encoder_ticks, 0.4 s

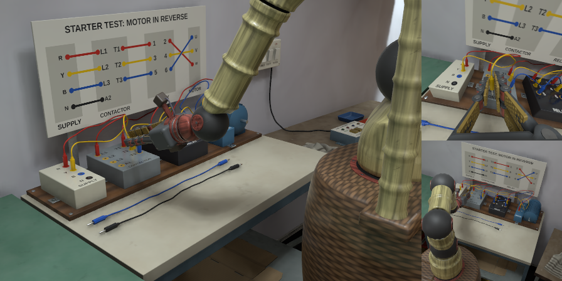R joints -24 -17 96 74 30 -44 152, 644 167 148, 93 3 -36, 12 -97 22, 11. Torso joints 303. Base. Camera -239 847 561, 63 -69 -35, -74 -67 -1
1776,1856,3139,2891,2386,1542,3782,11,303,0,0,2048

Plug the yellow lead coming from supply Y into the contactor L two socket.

1723,2126,3129,2616,2533,1333,3871,0,303,0,0,2048
